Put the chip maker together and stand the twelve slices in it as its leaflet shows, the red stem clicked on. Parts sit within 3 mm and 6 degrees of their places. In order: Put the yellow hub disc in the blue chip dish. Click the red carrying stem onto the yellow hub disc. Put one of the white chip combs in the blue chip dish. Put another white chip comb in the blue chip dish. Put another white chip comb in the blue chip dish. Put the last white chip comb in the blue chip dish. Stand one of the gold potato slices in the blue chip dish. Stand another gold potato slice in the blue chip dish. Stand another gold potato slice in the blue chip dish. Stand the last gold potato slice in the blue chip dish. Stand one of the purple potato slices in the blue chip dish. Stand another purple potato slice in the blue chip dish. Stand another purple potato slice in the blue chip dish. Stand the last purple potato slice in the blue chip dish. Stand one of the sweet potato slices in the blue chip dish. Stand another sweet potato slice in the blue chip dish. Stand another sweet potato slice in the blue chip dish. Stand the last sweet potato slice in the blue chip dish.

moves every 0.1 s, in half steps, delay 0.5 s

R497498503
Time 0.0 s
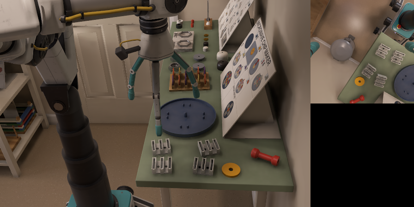C534 R496625431500600500508500600175t500404700i583548700m417548700e423543382

hold
R498498499500502500500
R498498493501504498500
R497498485501508498500
R497500476503512497500e473522485
R499502467504514495500e467526483
R499502462504518495500e462530480
R497506455507520495500e459538478
R496510449507524495500e457546476
R496516446510526495500e451554474
R496522446511526496500e453562472
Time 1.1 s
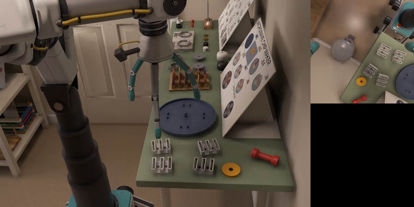C534 R496625429500600501512499599175t500404700i583548700m417548700e421544380

R495528448514526496500e454570474
R498534451514526496500e460578473
R498542456515528497500e464586474
R502548464517526499500e476592476
R507556474518524500500e484598478
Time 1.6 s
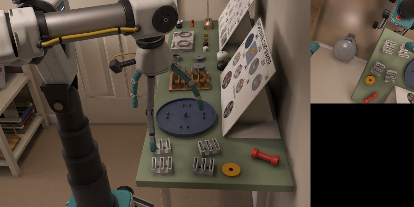C534 R496627420504600506526493596175t500404700i583548700m417548700e413550377

R512564486518522500500e492598482
R520568499518518500500e500602484
R526572512519516503500e518602489
R535572527519512503500e532598493
R540572540517508504500e545592497
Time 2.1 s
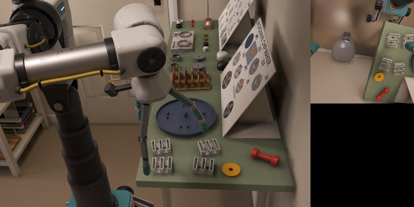C534 R496634410508598515543483589175t500404700i583548700m417548700e405565372

R545570552515504505500e554580502
R551564563512500505500e566570506
R555560571508498507500e580558511
R557554578505494507500e588548515
R559546582500492506500e592538519
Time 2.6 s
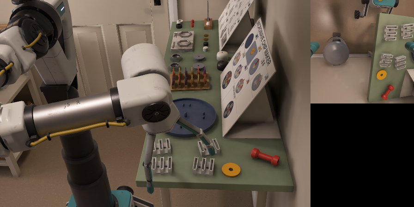C534 R500647410510596527554472579175t500404700i583548700m417548700e407585369

R557538584498488506500e597526523
R557532581493488505500e597514525
R554526578489486504500e597502528
R552520571486488501500e593490530
R550512564483488501500e593478533
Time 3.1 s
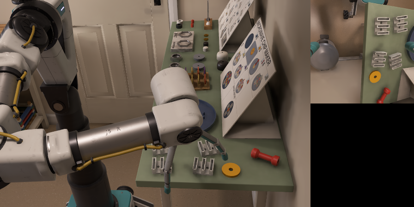C534 R510661422506593535556468577175t500404700i583548700m417548700e421600370

R548506555482488500500e589470534
R546502548479488500500e583464535
R541498538477488499500e573462534
R538494530477490499500e566458533
R536490523479492497500e558456531
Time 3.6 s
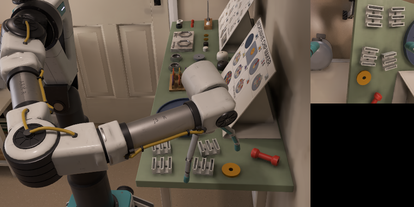C534 R521668437499595532550473582175t500404700i583548700m417548700e441604376

R534488516479494497500e547458528
R531488510480494496500e539462525
R525488505480496496500e531466522
R520488504483496496500e527468518
R516490503487498497500e521472515
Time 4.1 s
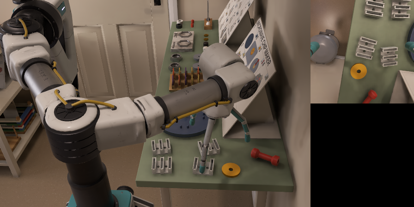C534 R530669445497598518543485589175t500404700i583548700m417548700e458597383

R511490502490498497500
R507490501
hold
hold
hold
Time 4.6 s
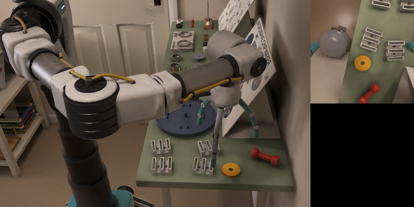C534 R536668446499600505539496592175t500404700i583548700m417548700e467589388

hold
hold
hold
R497496503
R496494505
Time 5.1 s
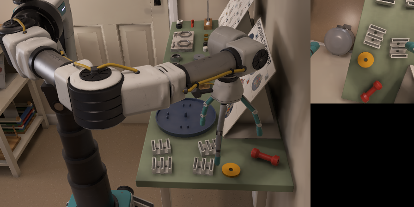C534 R538667446500600500539500592175t500404700i583548700m417548700e469586390

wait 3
Rt500501500i499500500m501500500
R499498504t500507500i494497500m506497500
R500502506t500512500i490494500m510494500
R503506505t500511500i490494500m510494500
R503510505499500502500t500511500i491494500m509494500
R503514505t500511500i491494500m509494500
R503516505t500511500i491495500m509495500
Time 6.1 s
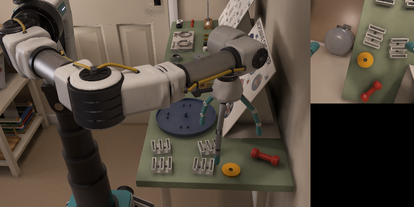C534 R538666446500600500539500592175t500405700i582548700m418548700e469586390

R503518505t500511500i490495500m510495500
R503520505t500511500i490495500m510495500
R503522505t500511500i490495500m510495500
R503524505t500511500i490494500m510494500
R505526507t500511500i490494500m510494500
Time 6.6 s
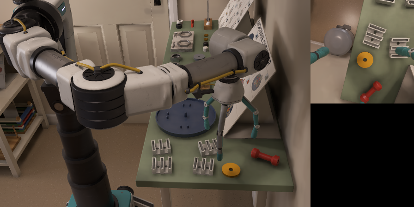C534 R538668447500600500539500592137t500425700i565537700m435537700e470587391

R505528507t500511500i490494500m510494500
R505528507t500512500i490494500m510494500
R505528507t500501500i499499500m501499500
R505526507t500510498i487492498m513492498
R503528508t500503500i498499500m502499500
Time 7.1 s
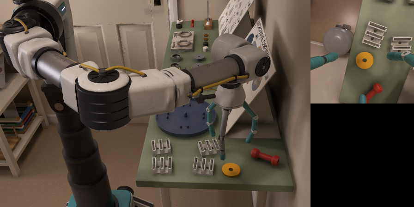C534 R539673447499600500539500592100t500444700i549529700m451529700e471588392

R505526507t500501500i498499500m502499500
R505526507t500499501i502501501m498501501
R503526505
R503524505
R503522505498498499500
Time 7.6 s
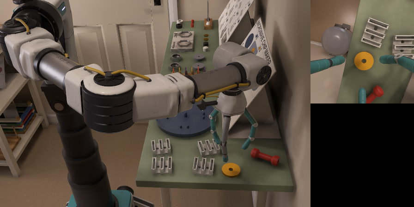C534 R541679448499600500539500592067t500459699i534520699m466520699e472591393

R503520505
R500518506
R499518504500500500500
R500516503
R500514503
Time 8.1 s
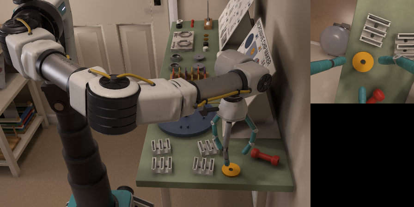C534 R542685449499600500539500592069t500459700i535520700m465520700e474594395

R500510503
R499508502
R499506502
hold
hold
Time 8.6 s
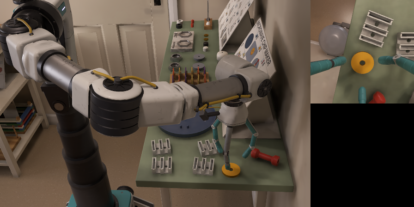C534 R543689449499600500538501593069t500459700i535520700m465520700e475596396

hold
hold
R497514503e503500503
R497532503e500512503
R497546503e505516507
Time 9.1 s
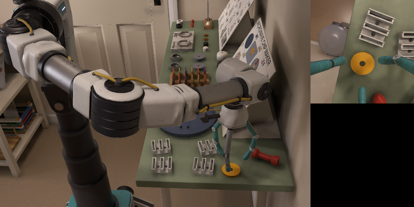C534 R543691449500600500538500592069t500459700i535520700m465520700e475597396

R497548503e503522505
R497544503e502520504
R499534502e500518503
Re499514502
R499508502
Ri499500500
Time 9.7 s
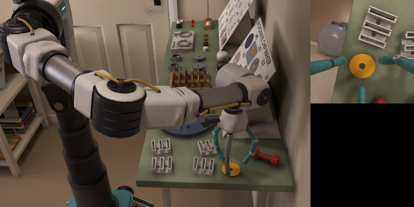C534 R543696450499600500538500592069t500459700i535520700m465520700e475598397

Rt500503500i497499500m503499500
Rt500505500i495498500m505498500
Rt500505500
Rt500506500i495498500m505498500
Rt500506500i495498500m505498500
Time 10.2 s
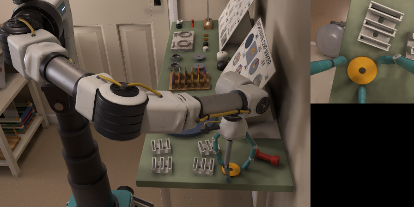C534 R543701450500600500538500593069t500459700i536520700m465520700e476600398

Rt500506500m505498500
Rt500506500i495498500m505497500
Rt500506500i495498500
Rt500506500i496497500m504497500
Rt500503499i497498499m503498499
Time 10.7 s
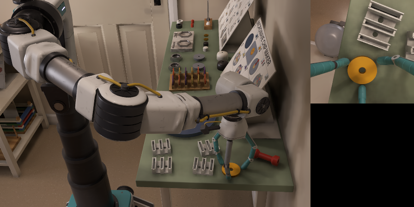C534 R543701450500600500538500593059t500467700i533518700m468518700e476600398

Rt500506498i492495498m509494498
Rt500510496i486492496m514491496
R496498502t500511497i485491497m515491496
R496478502500496500500
R493452505500488500500
R485434529500476500500i486492497
R472432560500466500500
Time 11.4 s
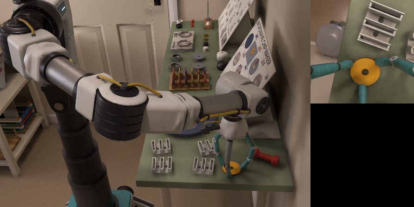C534 R543701450500600500538500593049t500474699i529517699m472517699e476600398

R460448592500458500500
R452466614500456500500
R447480626500456500500
R444486629499456502500e542494547
R442490629499458502500e543494551
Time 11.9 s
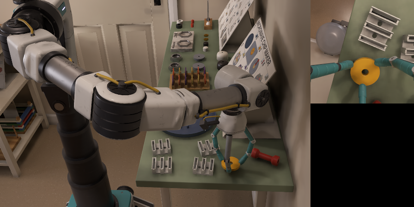C534 R542694451500600500531500595048t500474699i528516699m472516699e475598397

R442492632500458500500
R442494632500458500500i485493497
R442492632500458500500
R440492631502458501500
R442492629502458501500
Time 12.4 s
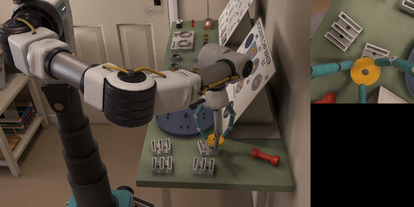C534 R533689473500600500502500600048t500474699i528516699m472516699e481596402

R443496628502458501500
R445500622500458500500
R456510600500462500500e533506576
R468518570501470498500
R483516538501480498500
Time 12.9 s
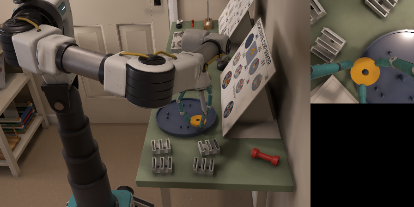C534 R521688499500600500473500596048t500474699i528517699m472516699e491596416

R490510518
hold
R497500503i486492496m516492496
hold
hold
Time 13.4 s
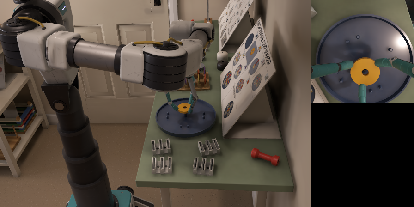C534 R513689519500600500450500587048t500474699i528517699m472516699e498597432

hold
hold
R499498502
hold
hold
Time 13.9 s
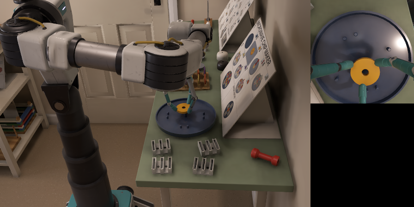C534 R512690520500600500447500585048t500474699i528517699m472517699e499598434

R504502495
R506506490t500509498i485494496
R506510490
R504512495
R500516500
R497522503
R497528503
R497532503
R499526502
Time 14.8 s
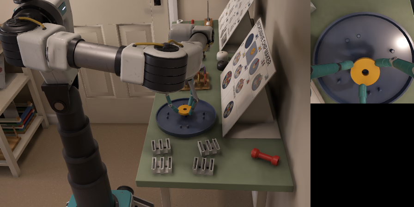C534 R513692518500600501447500585048t500474699i528517699m472516699e498598433

hold
hold
hold
Rt500505499i493496498m508496498
Rt500499500i500500501m501500500
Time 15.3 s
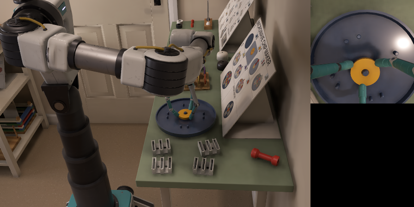C534 R513697518500600500447500585048t500474699i528517699m472516699e498601433

Ri501500500m499500500
Rt500499500i501501500m499501500
Rt500498500i502501500m498501500
Rt500497500i503502500m497501500
Rt500487500i509505500m492505500
Rt500485500i510505501m491505500
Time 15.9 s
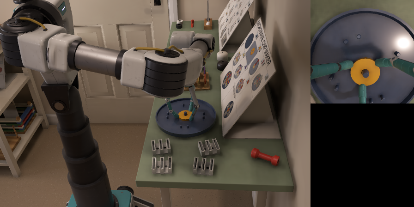C534 R513698518500600501447500585050t500473699i529518699m471517699e498602433

Rt500487500i509505501m491505500
Rt500495500i507503501
R496490502498504499500t500501501i500499501m501499501
R496472502495508496500t500508500i492495500m509494500
R502454489494516492500t500511498i486492498m515491498
R510438464492522488500t500512498i485491497m515492497
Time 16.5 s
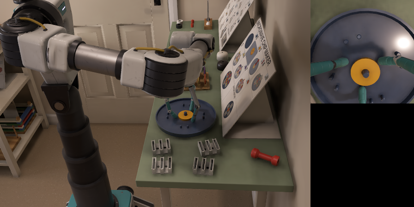C534 R513698518500600501447500585069t500460699i536521698m464521699e498602433

R523438430492526488500t500500501i501500501m500501501
R532444401494522489500t500501502i501500502m499501502
R542452383497518492500t500502501i499500502m501499502
R549458376497516492500t500505500e452464406
R556466377495518490500t500501500i499500500m500499500e451470413
